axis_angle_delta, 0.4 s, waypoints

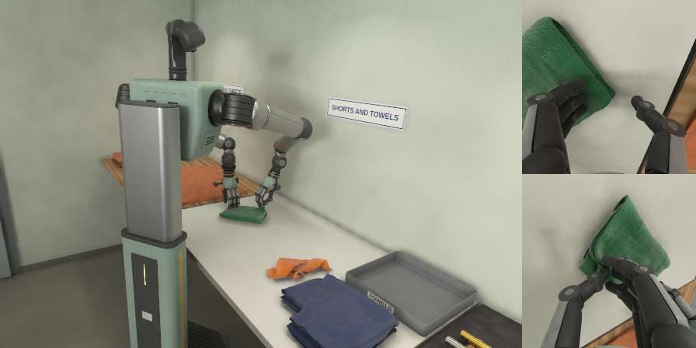R 491 -184 64, -32 24 -91, -72 57 40, 0, tips 0 -8 146, 23 -1 145, 0 10 148, -23 0 145. L 485 -3 37, -2 -5 -100, 57 82 -5, 67, tips 0 43 145, 23 -42 147, 0 -41 146, -23 -42 147. Base. Camera -1009 -755 722, 89 35 -30, 37 -93 5

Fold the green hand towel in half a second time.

right position: 0.0 -0.1 0.3; rotation: 0.72 0.69 0.00 0.6; thumb: 0.0 1.3 -0.6; index: 0.0 -0.2 -0.2; middle: 0.0 -0.9 -0.3; ring: 0.0 -0.2 -0.1
left position: 0.0 0.0 0.0; gripper: 6.7; thumb: 0.0 0.0 0.0; index: 0.0 0.0 0.0; middle: 0.0 0.0 0.0; ring: 0.0 0.0 0.0
base: 0.0 0.0 0.0
